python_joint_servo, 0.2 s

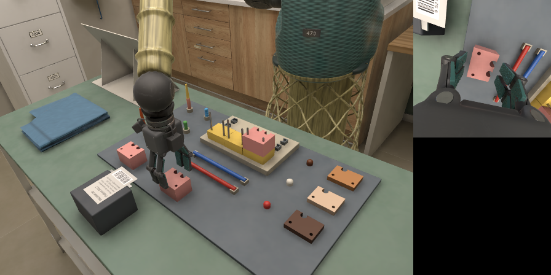R joints 126 12 17 85 -29 -47 -51, 855 -194 78, -1 0 -100, -96 29 1, 70. Torso joints 647. Base. Camera 1342 215 618, -70 -42 -58, -45 89 -10
arm.servo_j([2.194, 0.204, 0.303, 1.480, -0.502, -0.821, -0.895])
arm.gripper.move(0.070)
torso.move(0.647)
base.move(0.000, 0.000, 0.000)

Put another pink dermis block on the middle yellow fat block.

arm.servo_j([2.170, 0.200, 0.299, 1.474, -0.505, -0.800, -0.894])
